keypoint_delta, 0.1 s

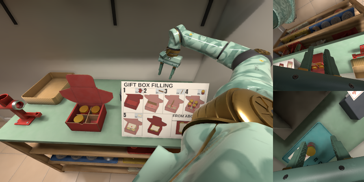R 167 351 532, -11 99 -6, -84 -6 55, 56. L -508 343 31, 25 92 31, -75 -2 66, 24. Base. Head -48 42. Camera 581, 0 67 74, 100 0 0

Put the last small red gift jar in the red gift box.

R537533519509499503508502503 L500500500 B500500500
